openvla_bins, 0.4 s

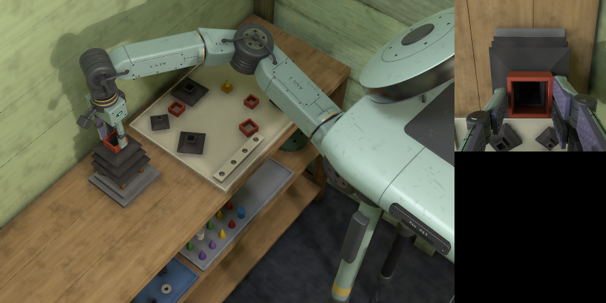R -282 -39 1641, 1 58 81, -77 -52 38, 43. Base. Camera 2247, -1 -58 -81

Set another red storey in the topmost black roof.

128 130 130 128 128 128 72 128 128 128
